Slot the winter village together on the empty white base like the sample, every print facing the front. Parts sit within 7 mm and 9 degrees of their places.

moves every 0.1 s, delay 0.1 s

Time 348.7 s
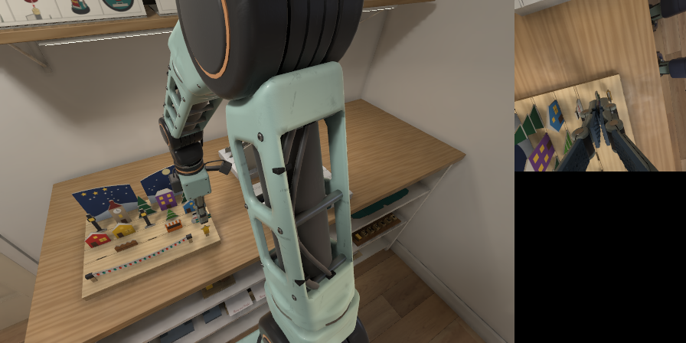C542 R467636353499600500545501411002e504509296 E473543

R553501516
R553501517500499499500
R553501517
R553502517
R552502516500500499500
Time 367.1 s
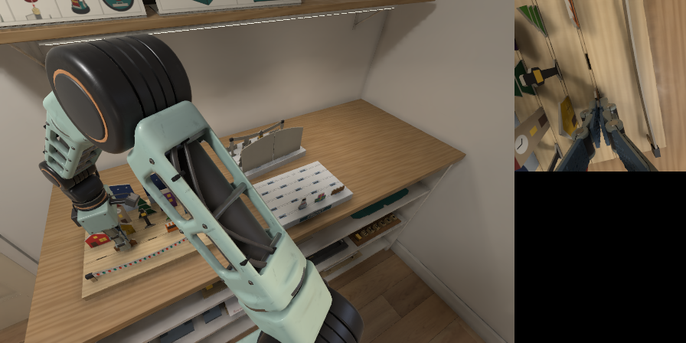C542 R406648337499600500545500411002e470526304 E473543

R506477501
R517483504
R529490507
R539494511
R546496513500500500500
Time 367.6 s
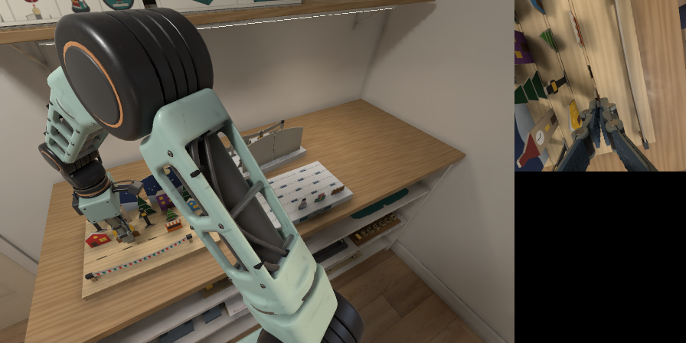C542 R415639340499600500545501411002e479519302 E473543

R551496515
R552496515
R553496516
R553497517
R553496518
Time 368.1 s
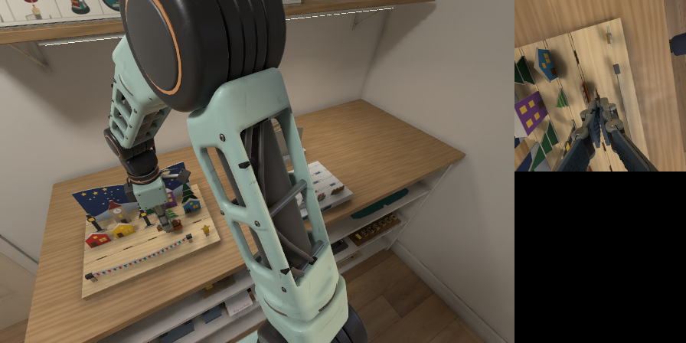C542 R440637347498600500545501411002e492513300 E473543

R552497517
R552497516
R552499516
R552500516
R553502516500499499500
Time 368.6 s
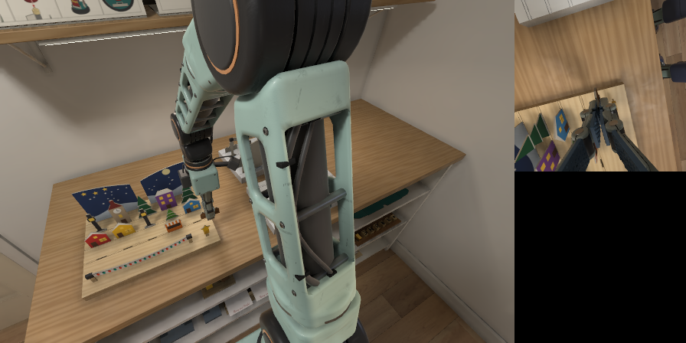C542 R468636356499600500545501411002e504510298 E473543

R554502515
R554502513
R554502512
R553502509
R551502505
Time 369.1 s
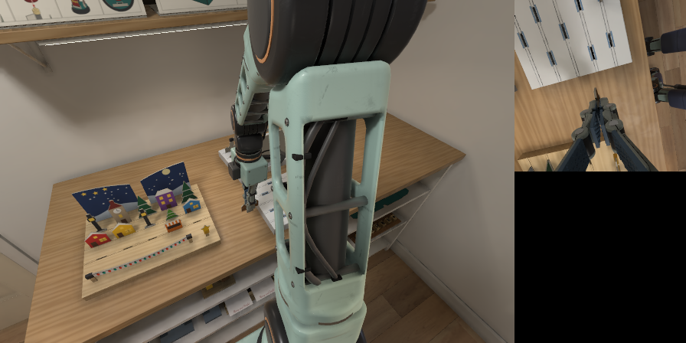C542 R497637364499600500546500411002e511509299 E473543

R544503501
R535505497
R524507496
R513509497
R505508498500499499500
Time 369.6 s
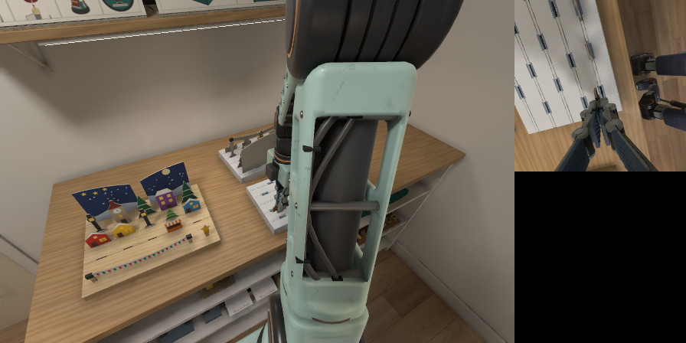C542 R520640364499600500546500411002e517509300 E473543

hold
hold
hold
R500501501
R500503501
